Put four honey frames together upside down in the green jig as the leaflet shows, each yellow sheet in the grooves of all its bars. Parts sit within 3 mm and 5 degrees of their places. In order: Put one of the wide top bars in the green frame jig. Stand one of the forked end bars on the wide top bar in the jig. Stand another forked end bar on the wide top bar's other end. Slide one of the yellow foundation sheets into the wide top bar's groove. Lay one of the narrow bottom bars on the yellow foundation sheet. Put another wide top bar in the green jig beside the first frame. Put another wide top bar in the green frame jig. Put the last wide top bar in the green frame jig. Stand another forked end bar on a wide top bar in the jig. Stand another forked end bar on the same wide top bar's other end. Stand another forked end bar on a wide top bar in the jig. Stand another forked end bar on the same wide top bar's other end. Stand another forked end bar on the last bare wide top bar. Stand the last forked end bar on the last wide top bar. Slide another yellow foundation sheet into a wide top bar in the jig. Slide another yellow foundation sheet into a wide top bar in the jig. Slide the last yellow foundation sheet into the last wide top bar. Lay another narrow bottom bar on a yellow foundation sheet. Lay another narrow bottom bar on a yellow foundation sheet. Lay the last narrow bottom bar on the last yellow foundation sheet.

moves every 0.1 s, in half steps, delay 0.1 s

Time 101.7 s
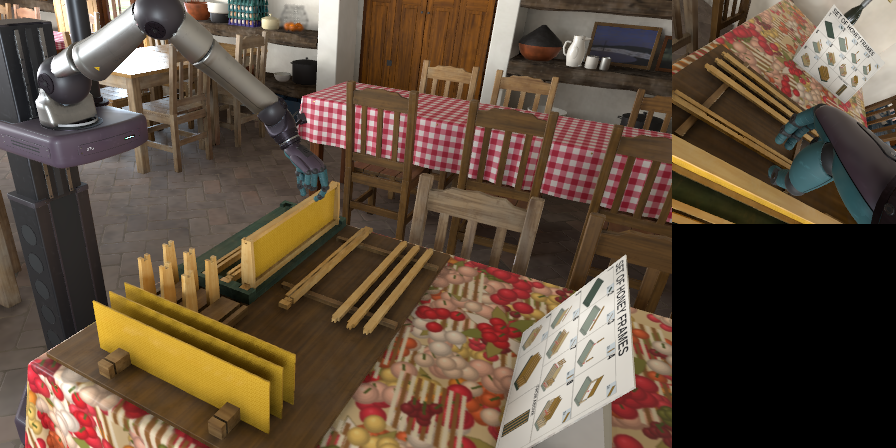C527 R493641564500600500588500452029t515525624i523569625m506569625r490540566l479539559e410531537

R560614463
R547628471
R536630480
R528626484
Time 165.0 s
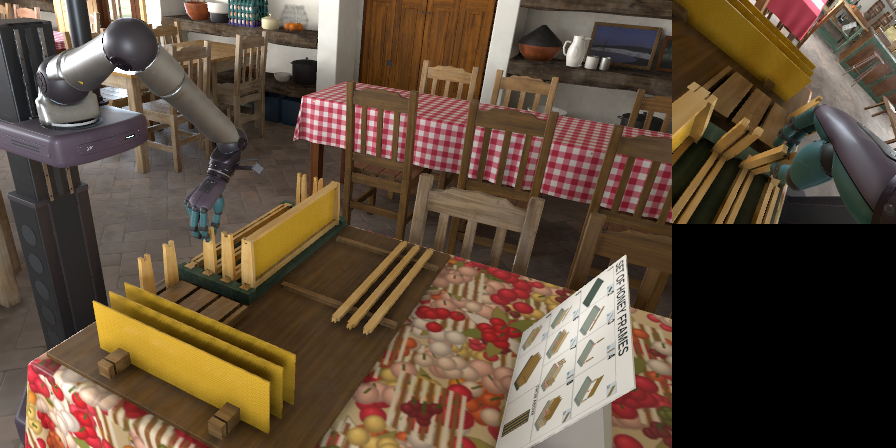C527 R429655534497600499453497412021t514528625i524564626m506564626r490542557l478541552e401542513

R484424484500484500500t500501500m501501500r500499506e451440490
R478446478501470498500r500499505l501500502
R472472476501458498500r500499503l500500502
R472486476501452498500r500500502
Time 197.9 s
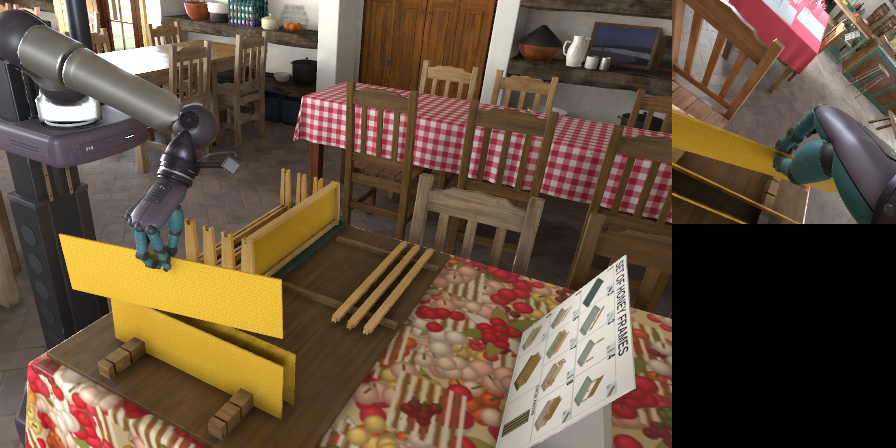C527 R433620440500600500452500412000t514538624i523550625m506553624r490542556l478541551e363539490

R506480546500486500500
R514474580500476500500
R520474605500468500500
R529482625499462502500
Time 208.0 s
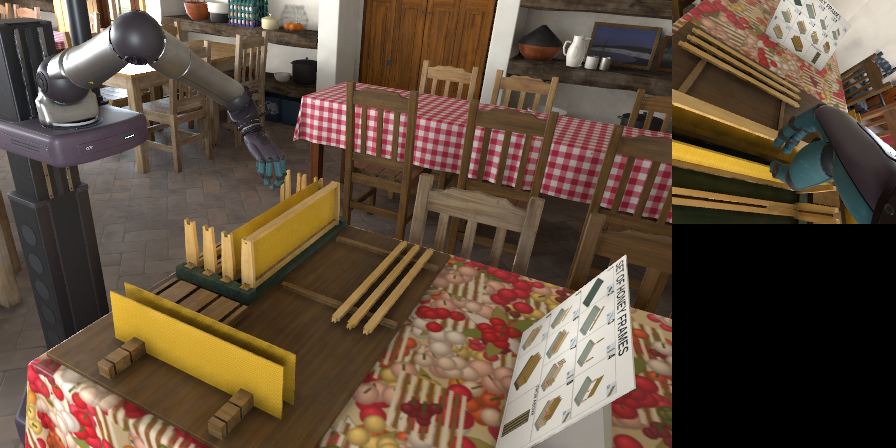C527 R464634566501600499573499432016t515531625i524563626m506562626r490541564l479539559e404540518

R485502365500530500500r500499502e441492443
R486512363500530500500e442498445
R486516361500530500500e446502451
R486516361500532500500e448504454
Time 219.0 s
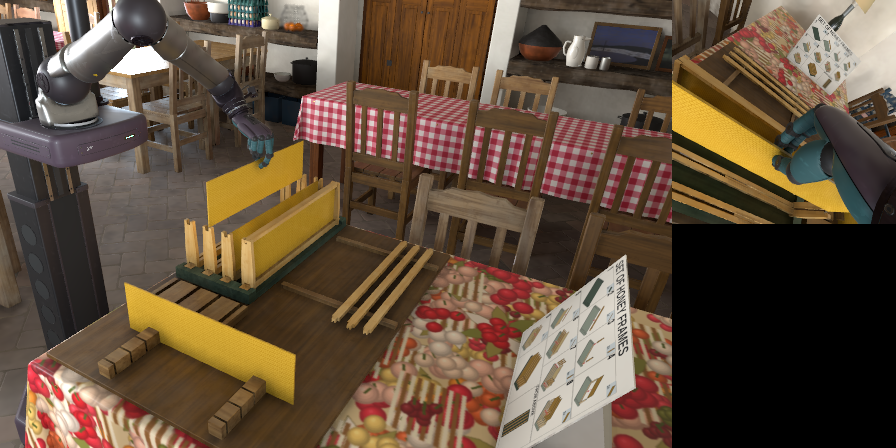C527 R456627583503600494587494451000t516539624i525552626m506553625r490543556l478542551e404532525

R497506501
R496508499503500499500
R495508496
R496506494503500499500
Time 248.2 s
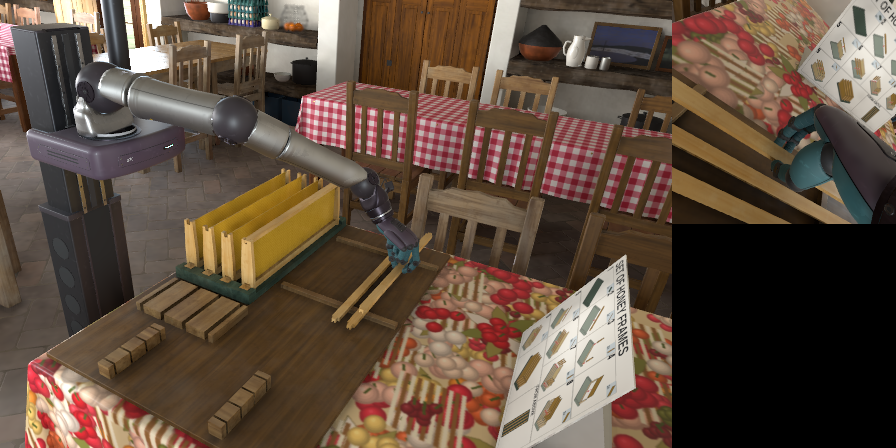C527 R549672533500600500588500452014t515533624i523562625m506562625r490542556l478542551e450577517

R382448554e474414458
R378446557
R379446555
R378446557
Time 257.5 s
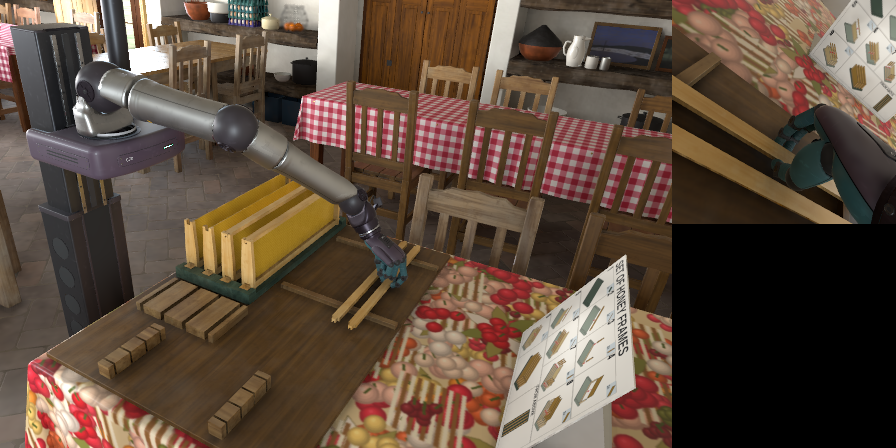C527 R544685535500600500588500452014t515534623i524563625m506563625r490540560l479540554e450583519

R496452499r500501497l500501498
R496448499
R498450499
R496462499r499501499l500501499
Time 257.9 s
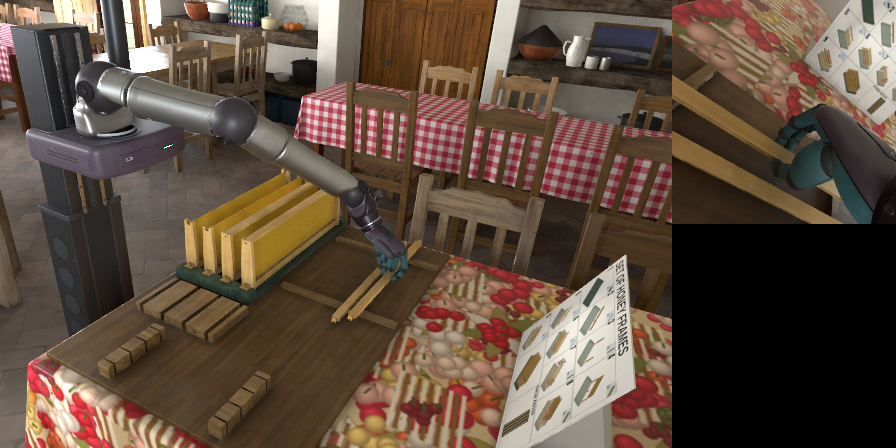C527 R544678535500600500588500452014t515534623i524563625m506563625r490541557l479541552e449577516

hold
hold
Rr500501499
hold
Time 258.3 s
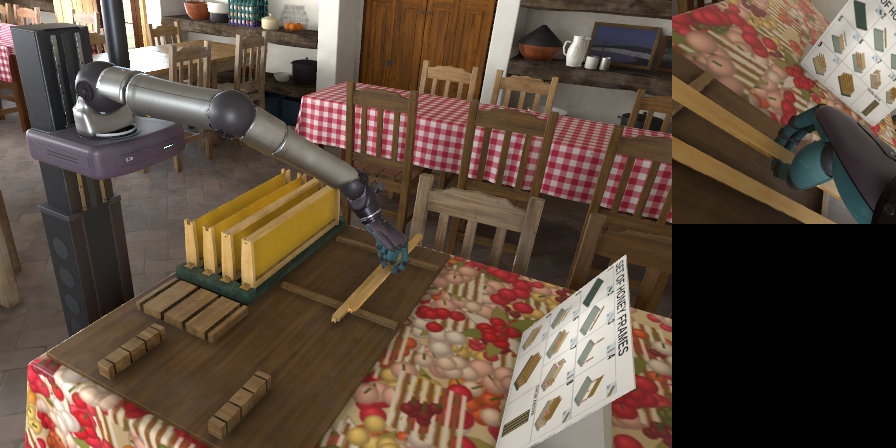C527 R544675535500600500588500452014t515534623i524563625m506563625r490542556l478542551e449575516

hold
R480488508e497490491
R462476521
R433460537
R411448549
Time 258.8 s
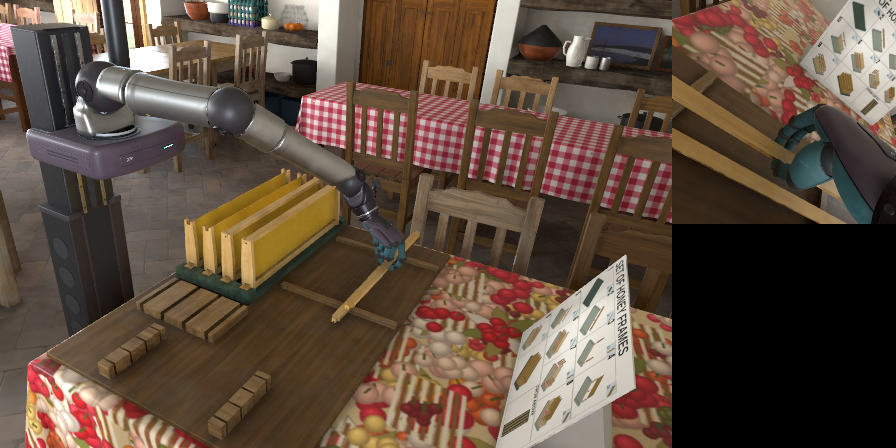C527 R539672538500600500588500452014t515534623i524563625m506563625r490543556l478542551e448571513

R393440558e480422472
R385436564e476422476
R382436565500500500500e476426482
R382436567e480430491
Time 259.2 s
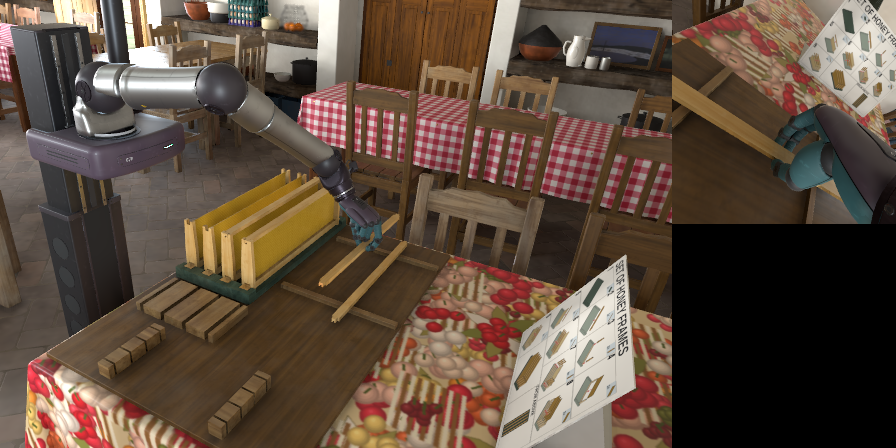C527 R522662548501600500588499452014t515534623i524563625m506563625r490543556l478542551e444558509

R382436567e480432496
R382434567e482436503
R382434565497500501500e483438507
R382434565e486442512
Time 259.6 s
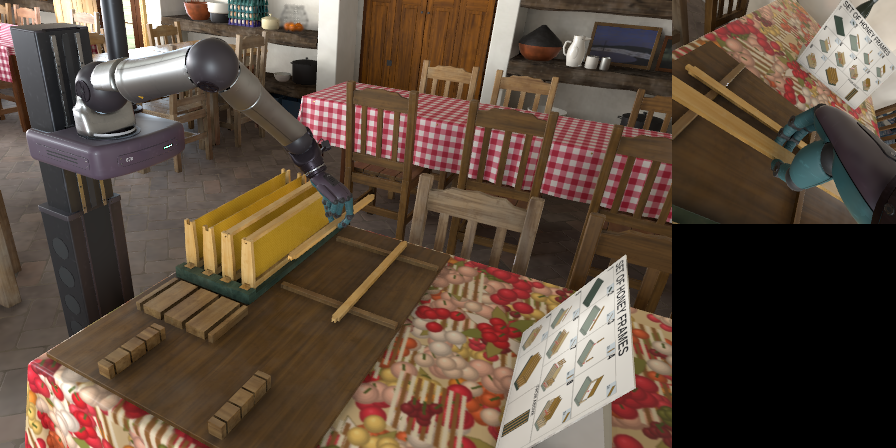C527 R506653557501600500588499452014t515534623i524563625m506563625r490543556l478542551e442549509

R382436567
R380438566500500500500
R376446565
R372454564500498500500e498464533
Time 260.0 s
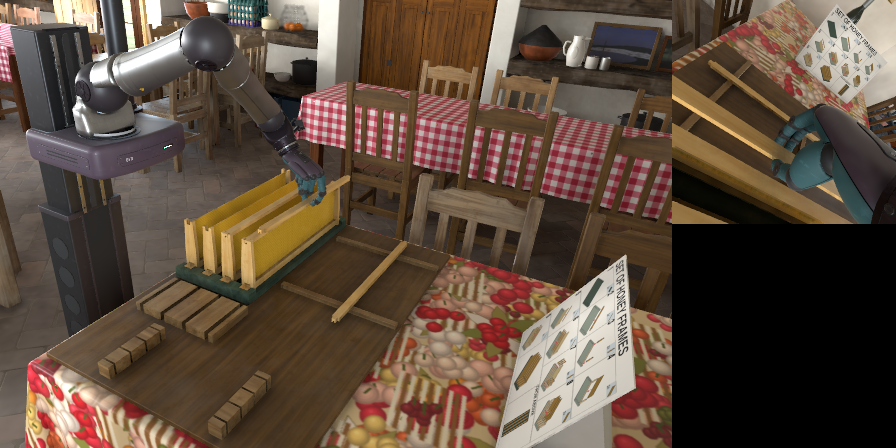C527 R487643568502600499588498452014t515534623i524563625m506563625r490543556l478542551e440540511

R368472562e509482539
R366490555e519500544
R373512547e531516554
R389530538e538532557
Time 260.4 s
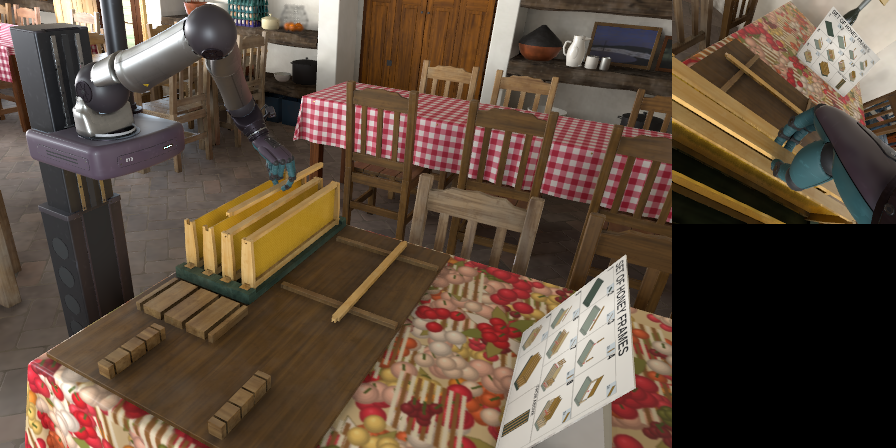C527 R464639579502600499588498453014t515534623i524563625m506563625r490543556l478542551e442536519

R422540525e536540550
R456542513e528540536
R480530504e517528520
Re508516509
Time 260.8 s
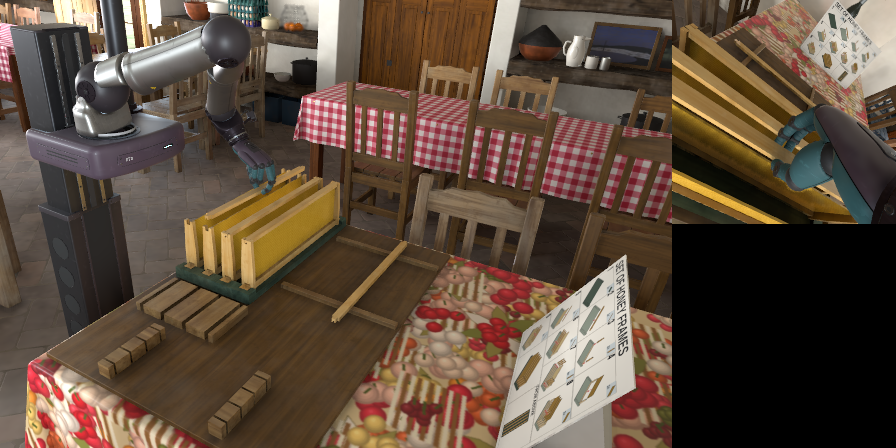C527 R455646582502600499588498453014t515534623i524563625m506563625r490543556l478542551e447542525

hold
hold
hold
R498500499498500499500
R498504499
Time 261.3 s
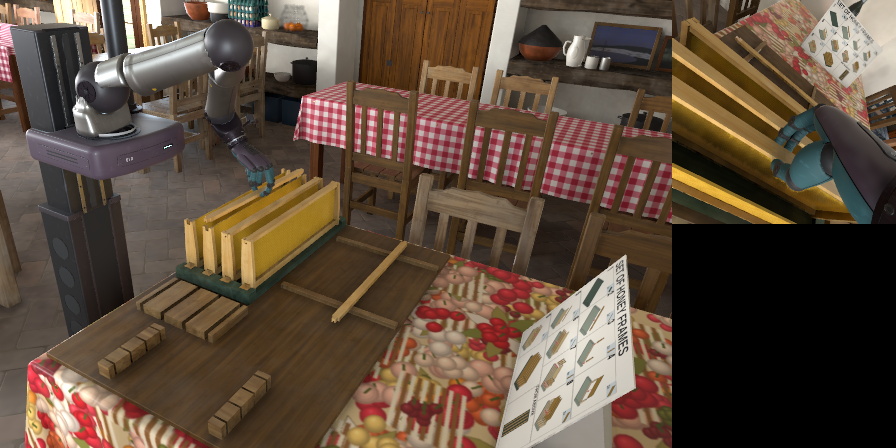C527 R454647582501600499588498453014t515534623i524563625m506563625r490543556l478542551e447542526

R499508502499498497500
R499510502
R499512502
R499510502498500499500
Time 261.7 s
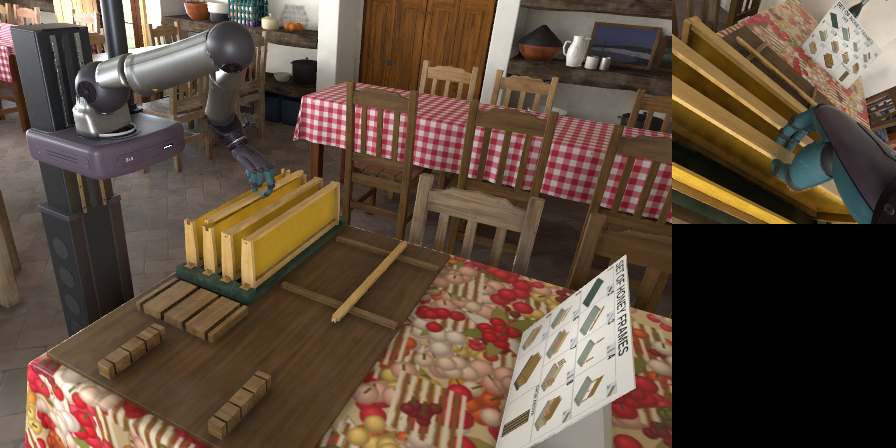C527 R455648582502600498589497454014t515534623i524563625m506563625r490543556l478542551e448543527

R500508506
hold
hold
R498500499
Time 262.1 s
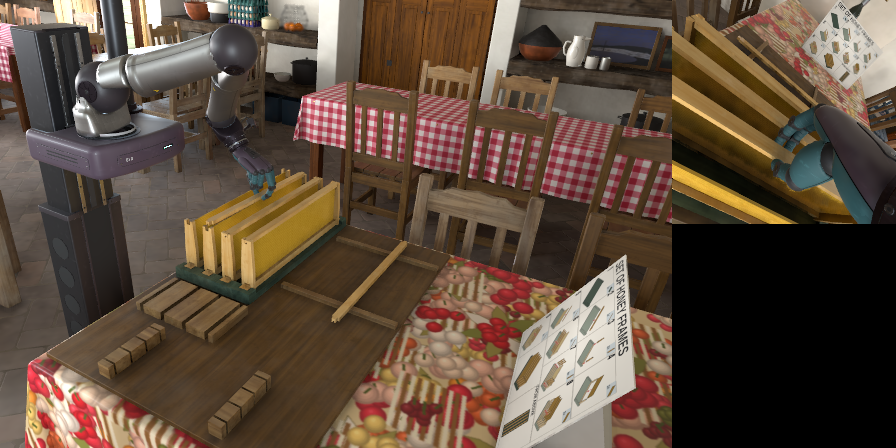C527 R455649583502600497589497454014t515534623i524563625m506563625r490543556l478542551e449545529

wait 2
Rm500493498r500501500
hold
R498500499503500499500
R498502499
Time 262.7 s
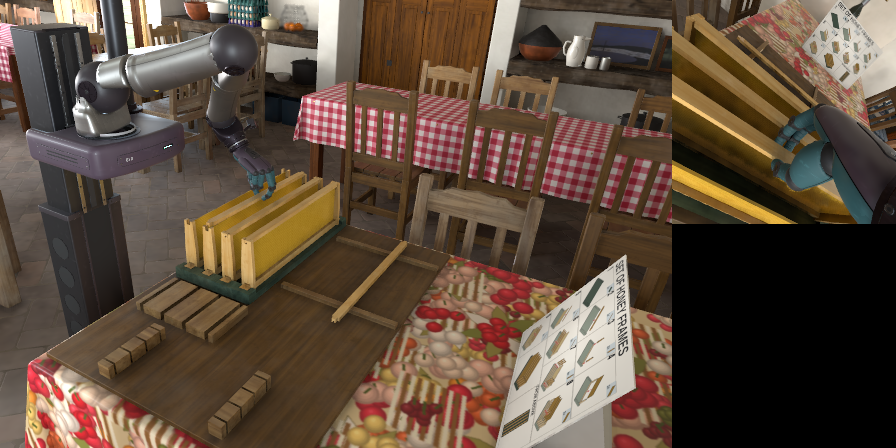C527 R455650583502600497589497454014t515534623i524563625m506563625r490543556l478542551e449545529

R496504499504502499500
R496506499
R496506499503500499500
R495504496503500499500
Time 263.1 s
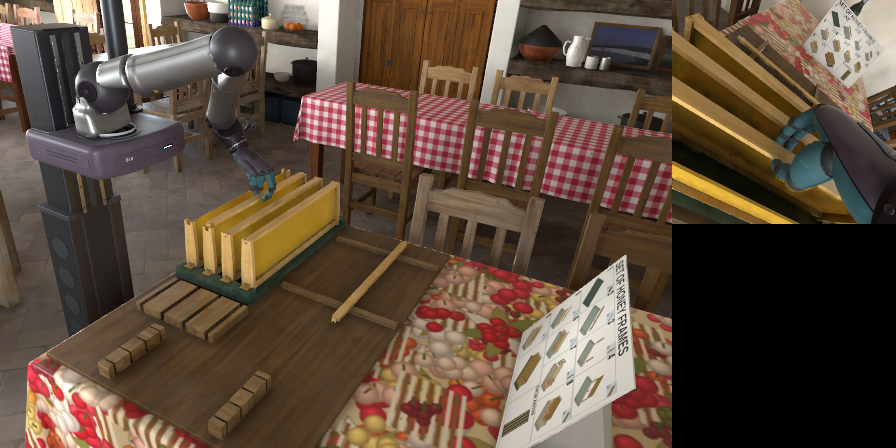C527 R455650583502600499588497453014t515534623i524563625m506563625r490543556l478542551e449546528

R495506496
R495506496
R496506499
R498502499
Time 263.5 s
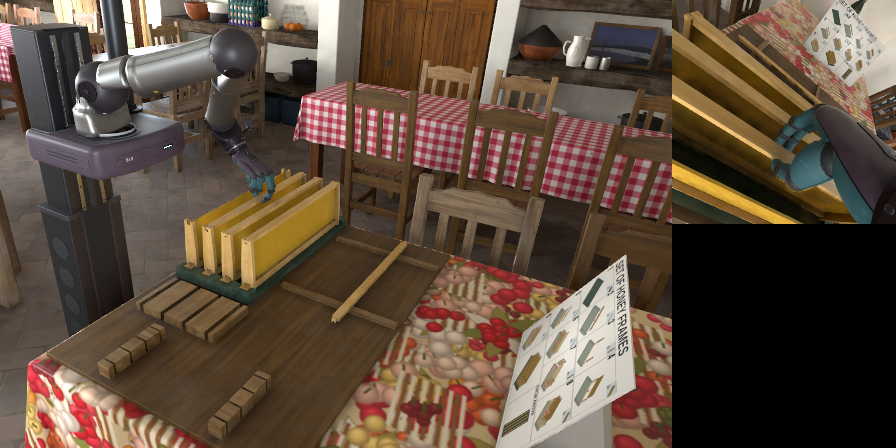C527 R455652583503600500588498453014t515534623i524563625m506563625r490543556l478542551e449547528

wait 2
Rt500507498i499496499m500496499
R498498499t500501500i500500501m500499500
R498496499t500498500i500502500m500502500
R498492499t500496500i500504500m500504500
R498476499m500504500
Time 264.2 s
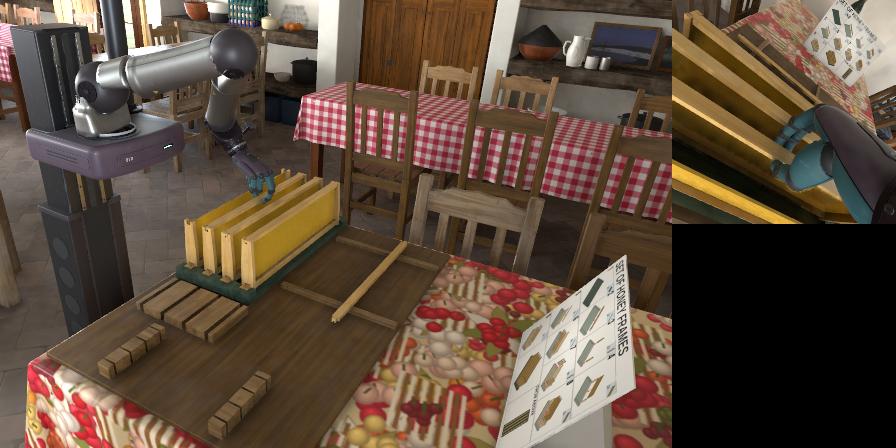C527 R455652583503600500588498453018t515532624i524565626m506565625r490543556l478542551e449546528

R498454499m500503500e483468486
R506424502t500497500r500498503l501498502e470444476
R519406500r500499503l500499503e459430466
R550414487t500497501i500501500r500498507l500498506e452436453
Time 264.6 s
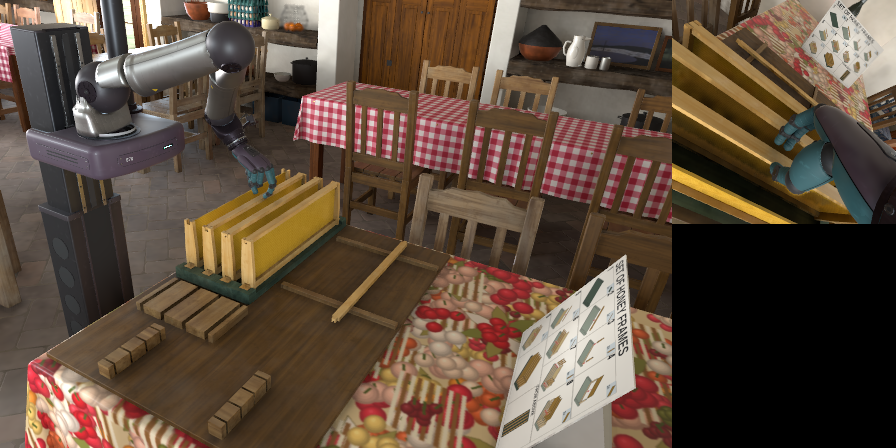C527 R455644583503600500588497453024t515528624i524567626m506568625r490542558l479541552e445539525

R581440470499500502500r500500504
R606476452r500500504l500500503
R619504444r500500502l501500502
R620524440r500500502e490522455
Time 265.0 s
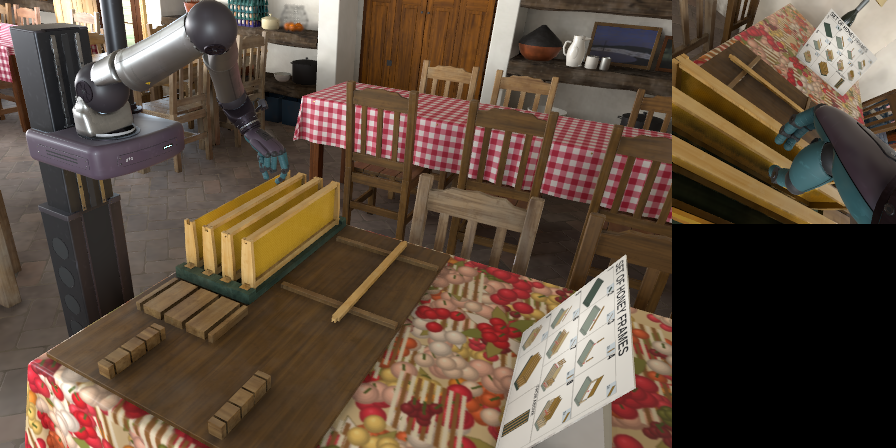C527 R468635578502600500588498453027t515526625i524568626m506568625r490541563l478540558e439533516

R618534440e498534461
R616540441500500500500r500499501l500500501e504542468
R615546438r500499501e509546473
R612552440r500499501
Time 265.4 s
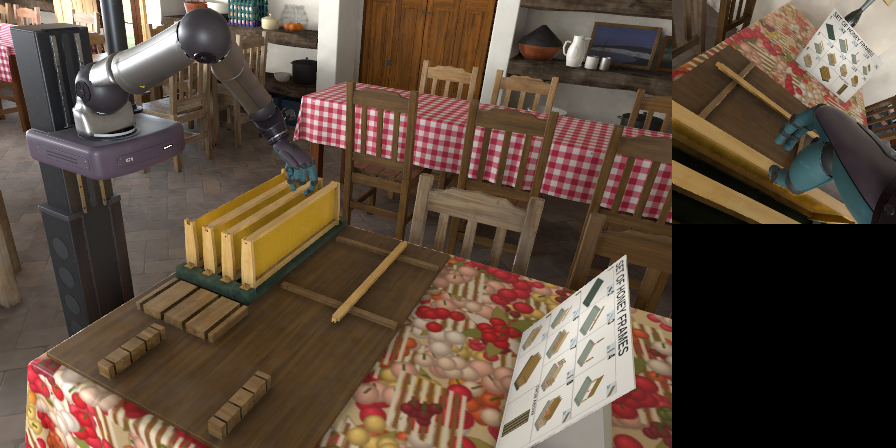C527 R488640569501600500588499453027t515526625i524568626m506568625r490541565l479539559e439539511

R608558438
R604564437
R600568438500502500500e521568494
R598574439
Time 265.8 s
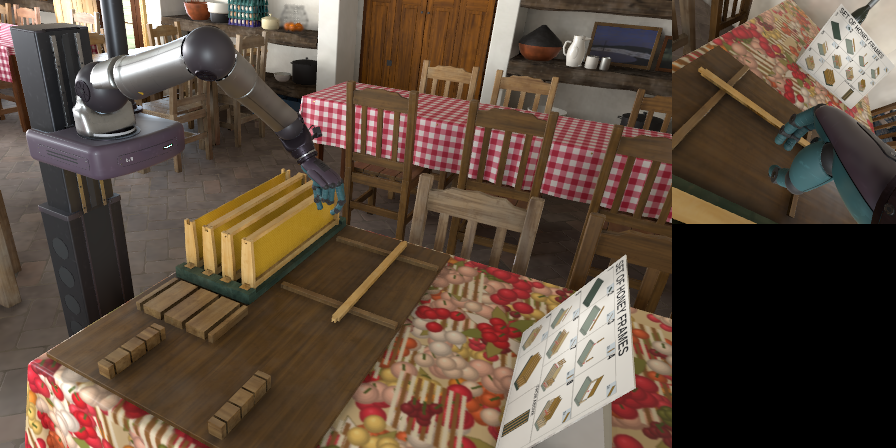C527 R504649560501600500588499453027t515526625i524568626m506568625r490540566l479539559e441545509

R595578440
R593582440
R591582441
R586582442
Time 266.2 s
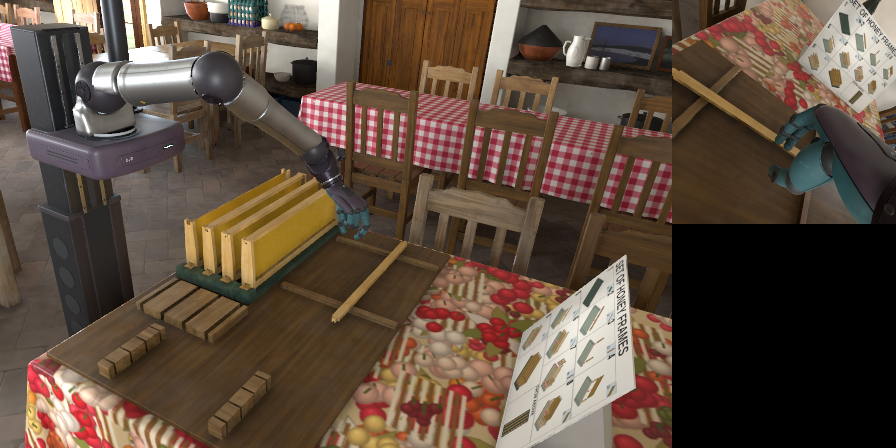C527 R520661550500600500588500452027t515526625i524568626m506568625r490540566l479539559e444557509

R578582448e519590521
R554574463500500500500
R530564480
R511540493
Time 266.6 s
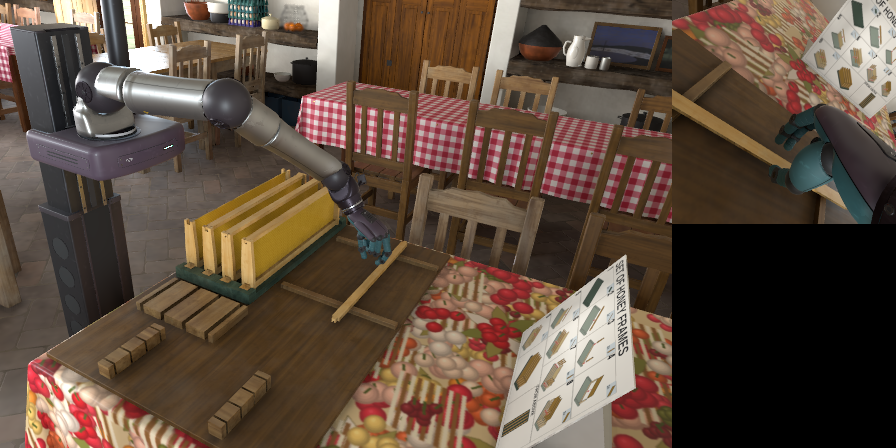C527 R534676541499600500588500452027t515526625i524568626m506568625r490540566l479539559e448573513

hold
hold
hold
hold
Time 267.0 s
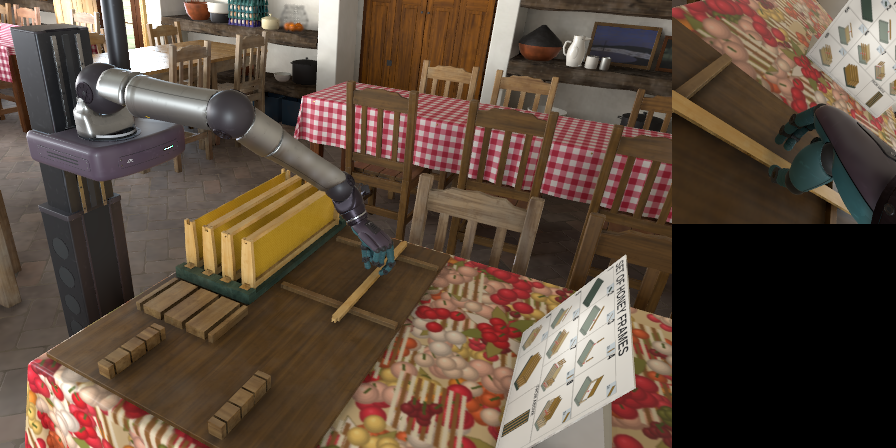C527 R535679541500600500588500452027t515526625i524568626m506568625r490540566l479539559e448575514

R496510499
R498522499
R498532499
R498532499501500498500t500502500i500499500m500499500
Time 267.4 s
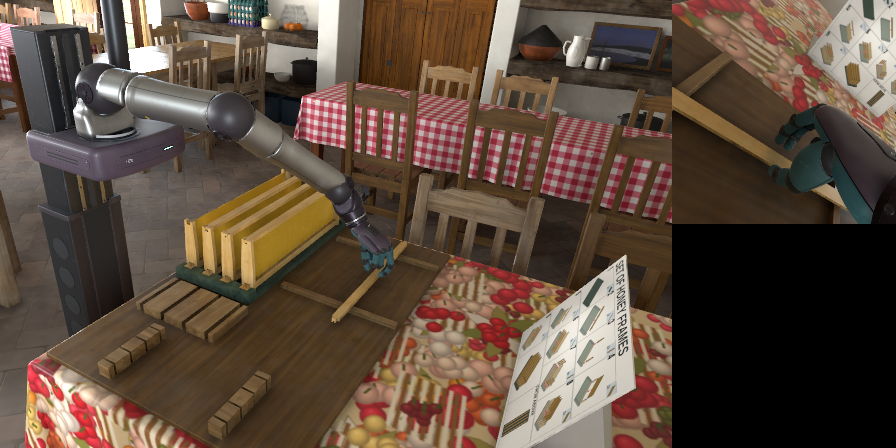C527 R535682541499600500588500452027t515526625i524568626m506568625r490540566l479539559e449577515

R498522499t500501500i500498500
hold
R498504499
R498500499
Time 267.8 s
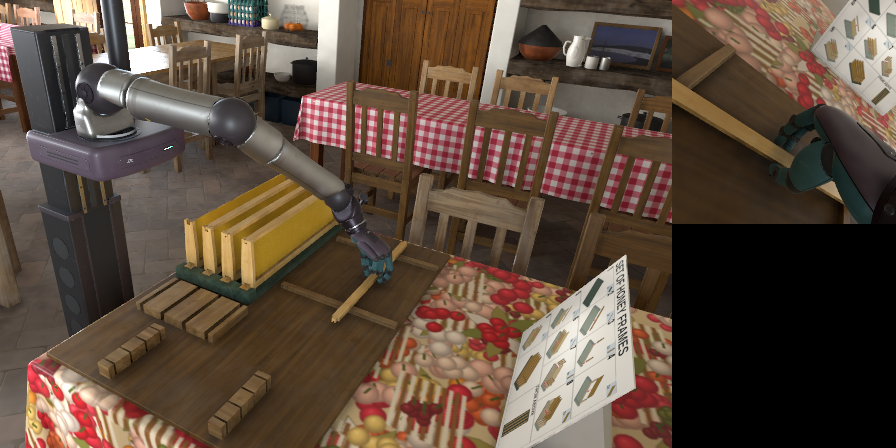C527 R535685541500600500588500452025t515527625i524567626m506567625r490540566l479539559e449579515

hold
Rt500504500i500496500m500495500
Rt500505499i500497499m500498499
Rt500504500i500497500m500496500
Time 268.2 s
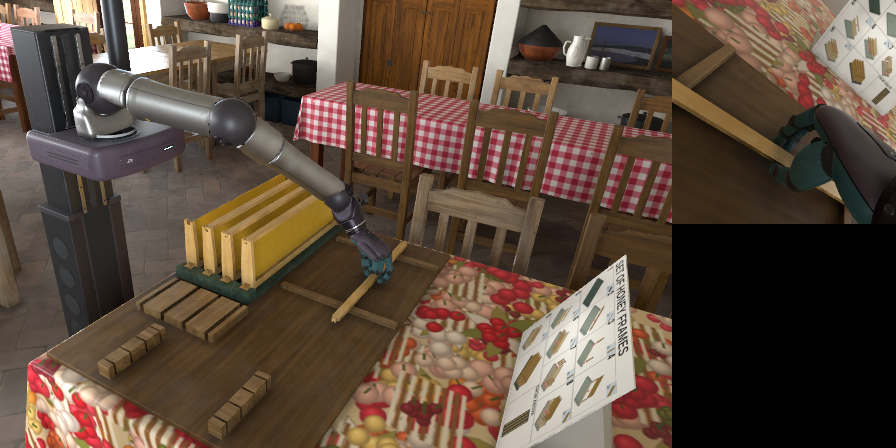C527 R535686540500600500588500452021t515529625i524564626m506565625r490540566l479539559e449579516

Rt500505498i500497499m500498499
Rt501511497i499494499m500495498r500500497l500500498
Rt501515495i499492498m499493497l501500497
Rr500500497
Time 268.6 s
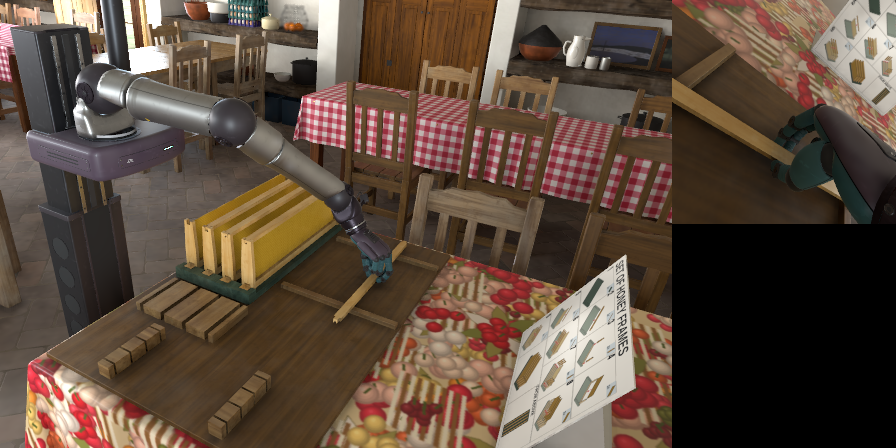C527 R535686541500600500588500452015t515532624i524562625m507563625r490540564l478539558e449579516

R498496499r500500497l501501498
R498492499t502514496i499492498m500493498r500500497l501500498
R498482499r500500497l500500498
R496470499r500500497l500500498
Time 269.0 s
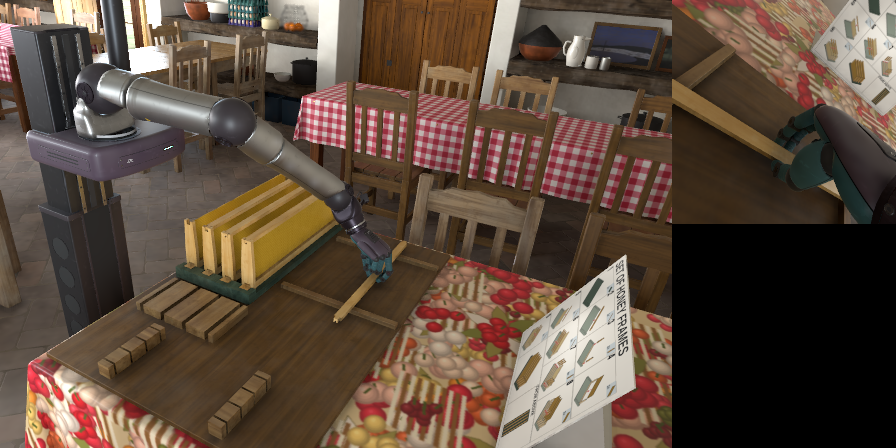C527 R535685541500600500588500452014t515533624i524562625m506562625r490540561l479540555e449579516

R496456499
R496450501i498492497r500501498l500501498
R498450499
R498456499
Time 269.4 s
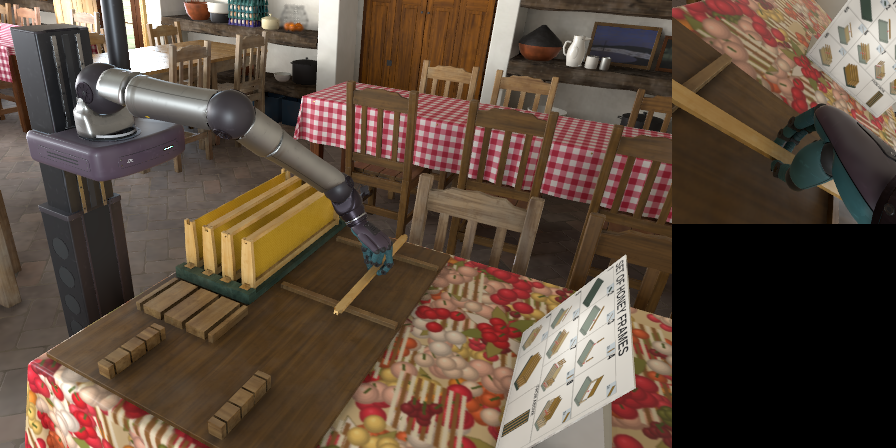C527 R535679541501600500588500452014t515533624i523562625m506562625r491540558l479540553e448575514

R499470497r499501499l500501499
R496484499
hold
Rr500501499l500500499
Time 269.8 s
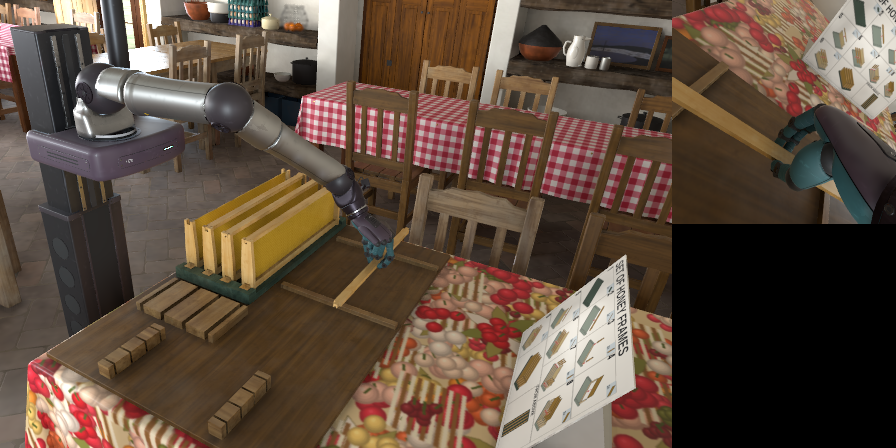C527 R535675540500600500588500452014t515533624i523562625m506562625r490541557l478542552e448571513

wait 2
R482486509e495494490
R467472519
R441452533
R423438544
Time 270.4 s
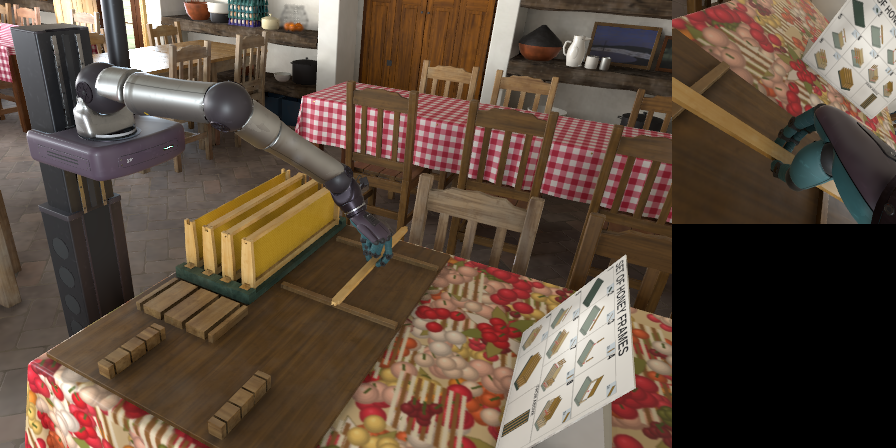C527 R533672542500600500588500452014t515533624i523562625m506562625r490542556l478541551e447568511

R407428554
R399422558498500499500
R395420558e480428491
R394422560
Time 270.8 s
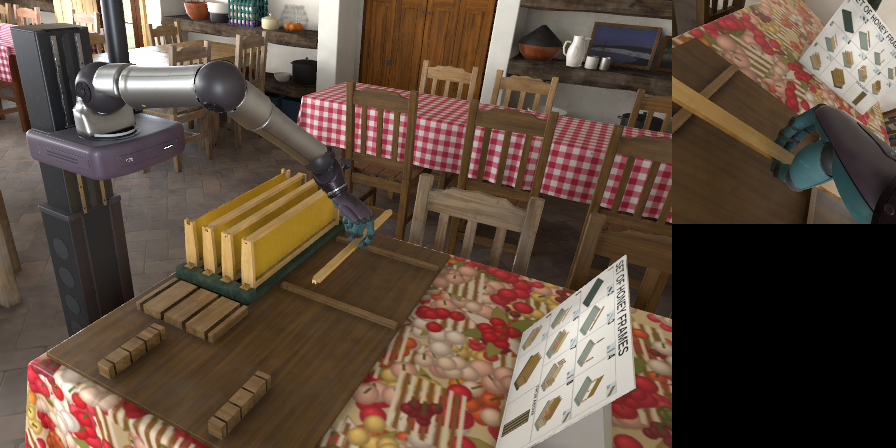C527 R521663550501600500588499452014t515533624i523562625m506562625r490542556l478541551e445558509

R392424560
R389430558497500501500
R384438559e486442512
R380446560e489452515
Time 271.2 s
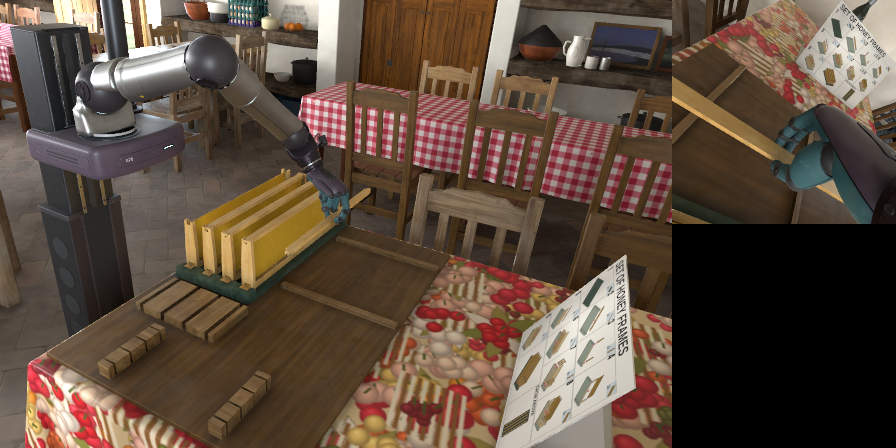C527 R504650559502600499588498452014t515533624i523562625m506562625r490542556l478541551e441547509

R375456560e494462519
R371464559e500468527
R368474556497500501500e507476536
R368482556e514486540
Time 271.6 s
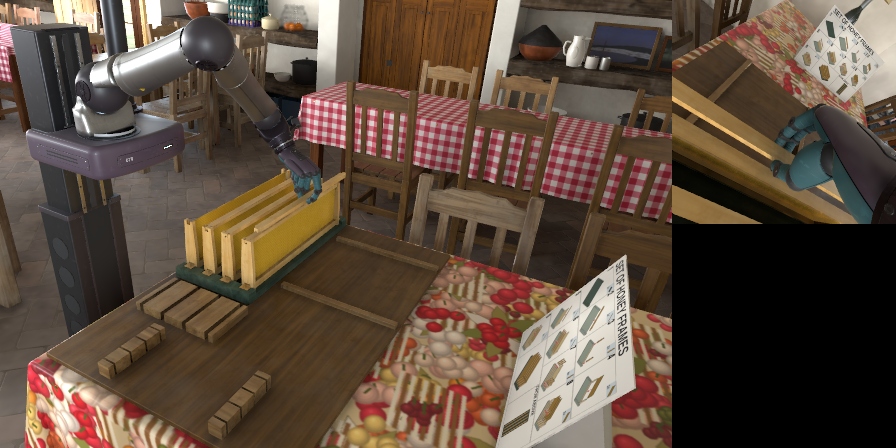C527 R485643569502600498588498452014t515533624i523562625m506562625r490542556l478541551e440539512

R366486555498500499500e521496551
R366488555e526502561
R366490555498500499500e533510574
R371494555e535516585
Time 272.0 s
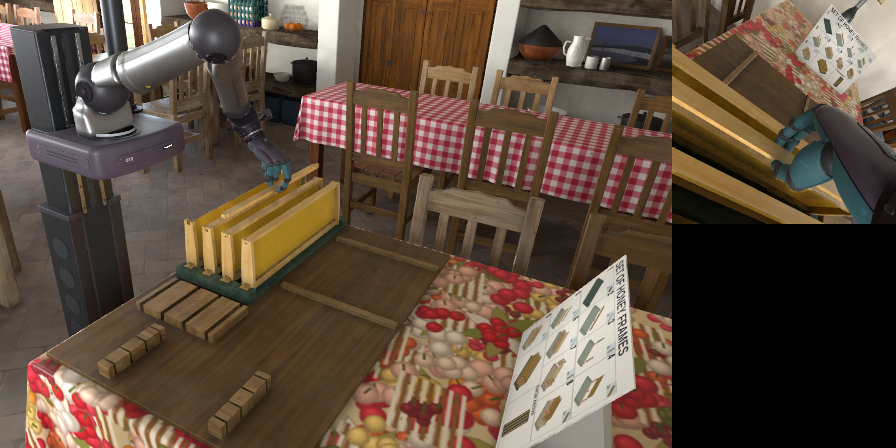C527 R461640579502600497588497452014t515533624i523562625m506562625r490542556l478541551e444538522

R387510552e539534593
R409526546e540544591
R441538531e532550571
R469540517
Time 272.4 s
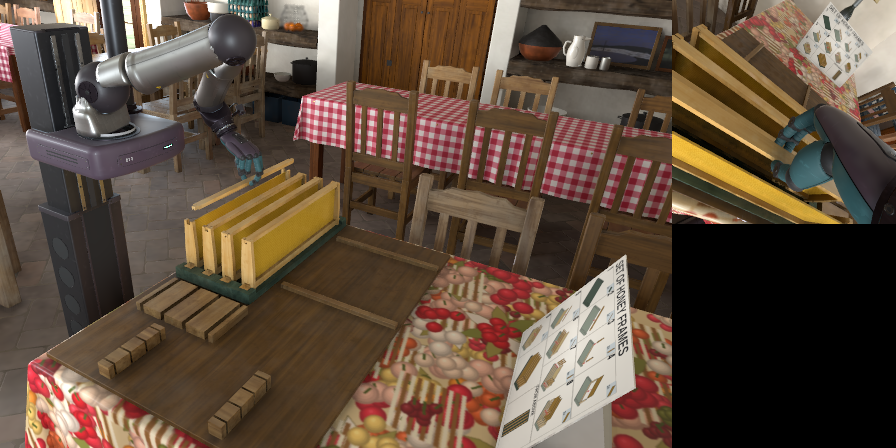C527 R445641587502600497588496452014t515533624i523562625m506562625r490542556l478541551e449542533

R488528505
hold
R496504499
hold
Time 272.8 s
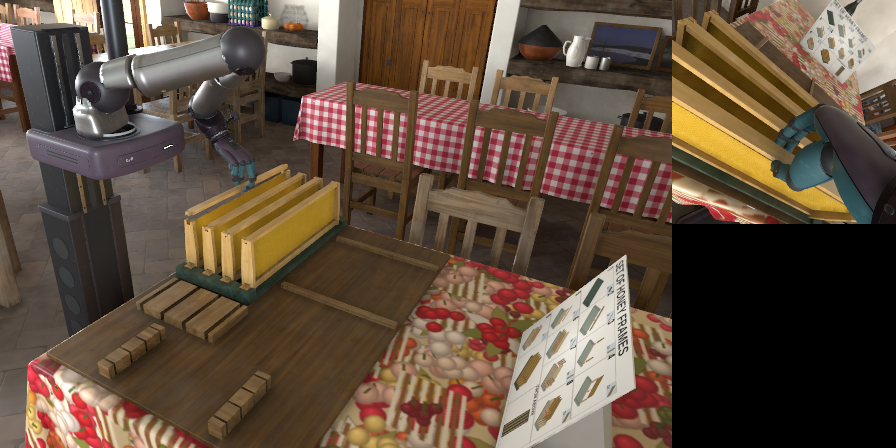C527 R441646589502600496588497452014t515533624i523562625m506562625r490542556l478541551e452547539

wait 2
R497500501
R497504501498500499500t501514496m500493497r500501500
R497508501
R497512501
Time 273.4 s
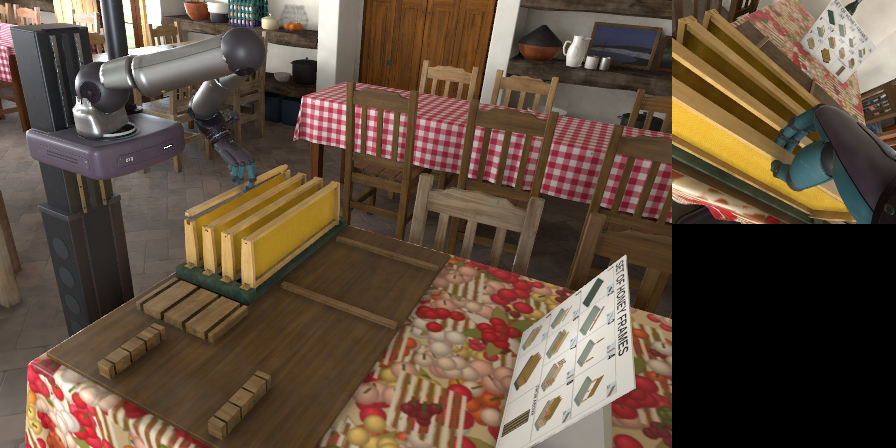C527 R441647589502600496588496452014t515532624i523561625m507562625r490543556l478541551e452548540

R499512502
R501510504
R500506506
hold
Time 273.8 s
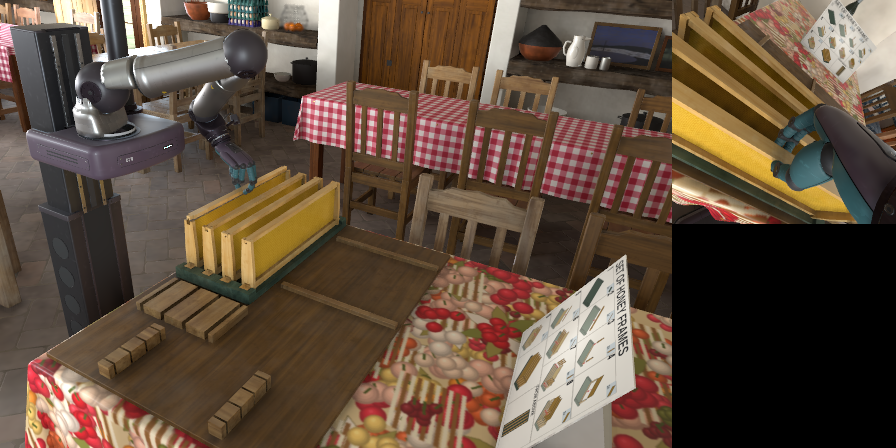C527 R441649590502600496588496452014t515532624i523561625m507562625r490543556l478541551e452549541

hold
hold
R497490495501502503500
R496482492
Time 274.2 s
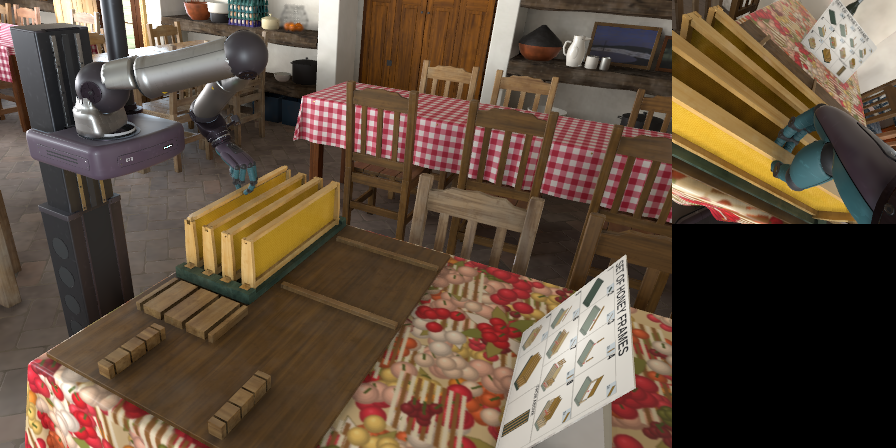C527 R442649590502600496588496452014t515532624i523561625m507562625r490543556l478541551e453549542

R495482490
hold
hold
hold
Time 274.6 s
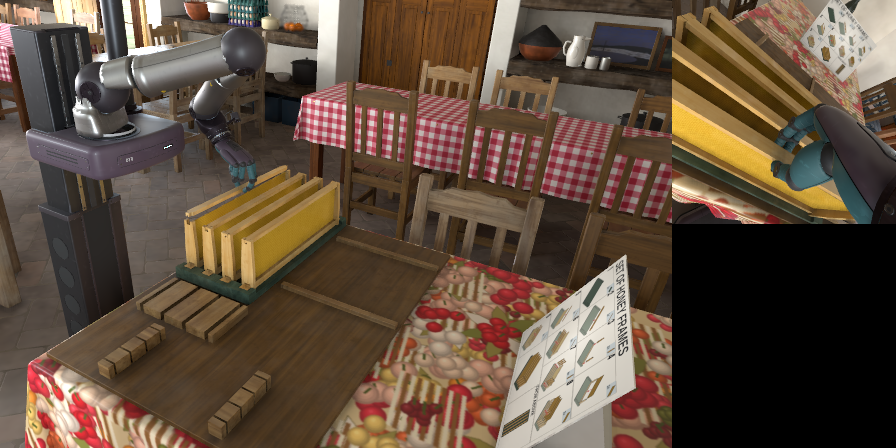C527 R441647589501600496587497451014t515532624i523561625m507562625r490543556l478541551e452547539

R498498499
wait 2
R498500499502502501500
R498504499
R498508499
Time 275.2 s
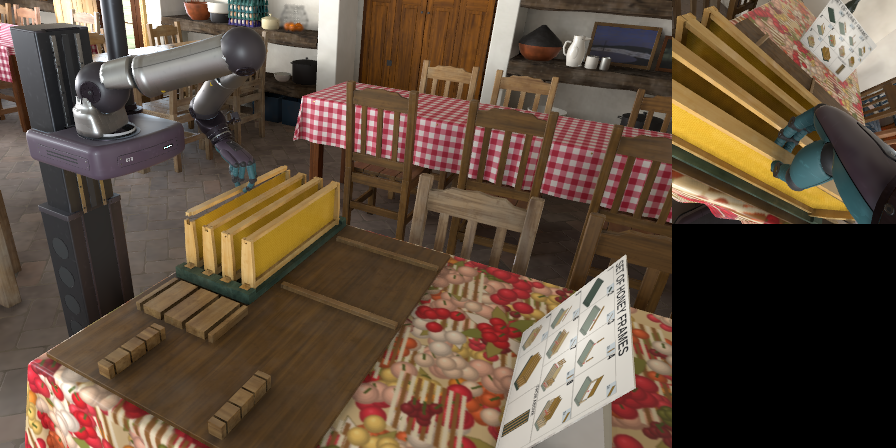C527 R441647589500600496587498451014t515532624i523561625m507562625r490543556l478541551e452547539

R497510501
R500508506
R502506507t501515495i500493498m499493497
hold
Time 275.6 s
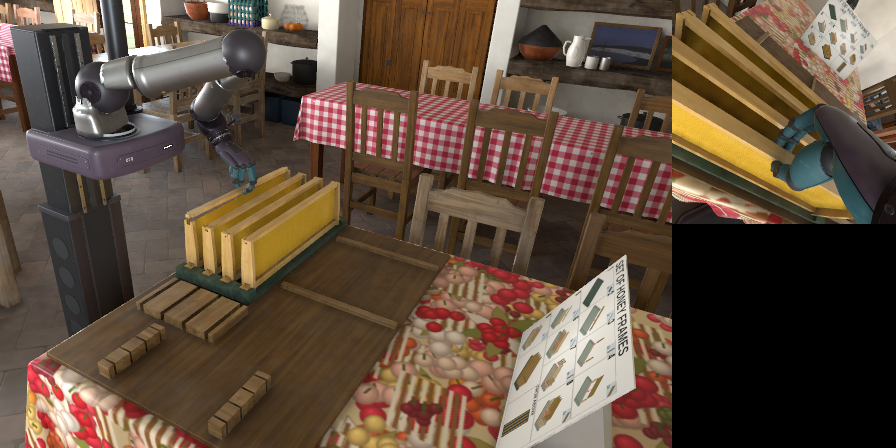C527 R442649590500600497587498450014t515532624i523561625m507562625r490543556l478541551e452549540

R499500502
hold
hold
R498500499
R498504499501500498500
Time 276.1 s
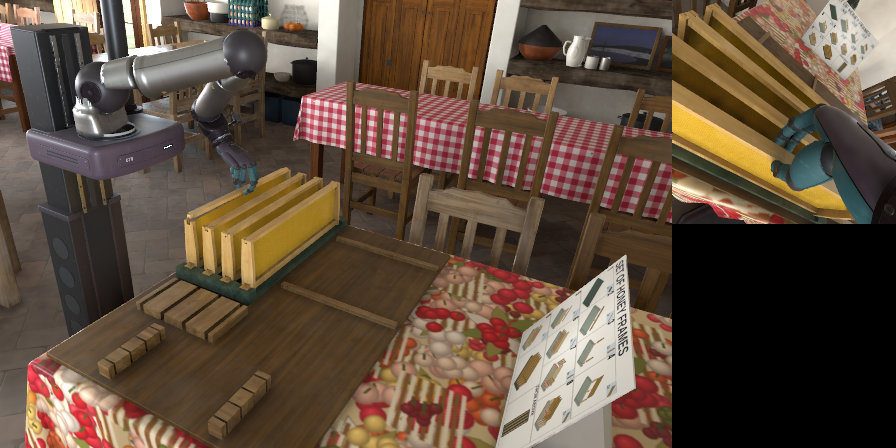C527 R442649590500600497587498451014t515532624i524561625m506562625r490543556l478541551e452549540

R496508499501500496500
R496508501503500497500
R494506498
R495504496
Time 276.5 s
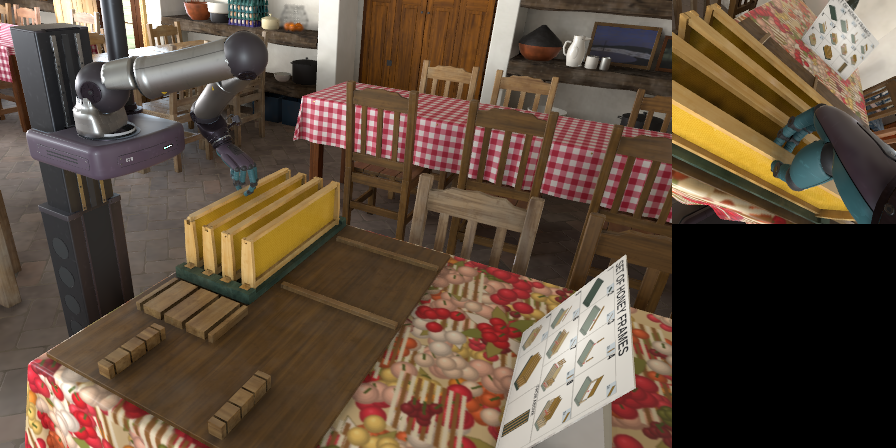C527 R442650590502600498587498451014t515532624i524561625m506562625r490543556l478541551e453550541

R496506494
R496508494
R497508497
hold
